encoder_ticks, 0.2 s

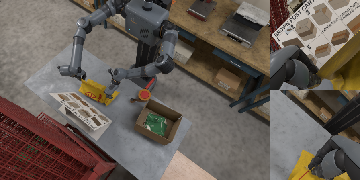R joints 70 39 -72 60 99 -99 -144, 617 -213 143, 21 2 -98, -98 4 -21, 0, tips 10 41 123, 23 44 123, 6 54 127, -13 48 121. L joints 95 46 -124 110 26 -53 123, 589 64 142, 12 2 -99, -99 -1 -12, 0, tips 16 -40 124, 24 -50 125, 6 -48 125, -13 -48 121. Torso joints 738. Base. Camera 907 447 1299, -37 -19 -91, -58 81 7
2847,2487,1233,2733,3174,918,409,0,10,41,123,23,44,123,6,54,127,-13,48,121,3124,2572,640,3304,2348,1442,3442,0,16,-40,124,24,-50,125,6,-48,125,-13,-48,121,738,0,0,2048

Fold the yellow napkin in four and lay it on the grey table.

2841,2508,1214,2772,3187,942,415,0,20,68,111,23,35,118,6,41,120,-12,47,121,3117,2566,627,3321,2316,1418,3480,0,21,-68,112,23,-33,118,6,-40,121,-13,-48,121,737,0,0,2048
